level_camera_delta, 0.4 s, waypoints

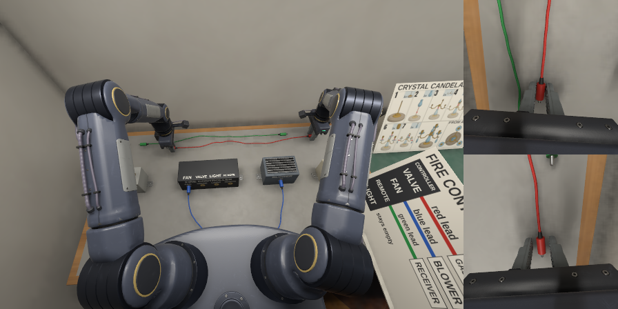R 375 761 577, 0 100 0, -11 0 99, 27. L -268 761 507, 0 100 0, 9 0 -100, 15. Base. Head -4 58. Camera 1573, 0 85 53, 100 0 0

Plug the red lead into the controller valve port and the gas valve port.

R500500500500500500473 L500500500500500500485 E501499
